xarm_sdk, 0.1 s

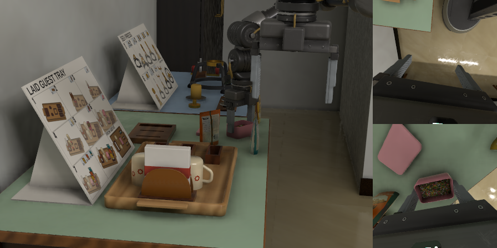R 448 -503 31, 0 0 -100, -65 -76 0, 80. L 360 321 323, 0 0 -100, -99 15 0, 110. Base. Camera 438 1334 546, 9 -96 -27, -99 -10 2
right.set_servo_cartesian([448.0, -503.5, 31.1, 179.9, -0.1, -40.4])
right.set_gripper_position(617)
left.set_servo_cartesian([360.3, 320.8, 323.4, 179.8, 0.2, -98.7])
left.set_gripper_position(850)
base.move(0.0, 0.0, 0.0)

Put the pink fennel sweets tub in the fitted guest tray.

right.set_servo_cartesian([447.8, -503.6, 29.8, 179.9, -0.2, -40.4])
right.set_gripper_position(565)
left.set_servo_cartesian([360.3, 320.7, 323.3, 179.8, 0.2, -98.7])
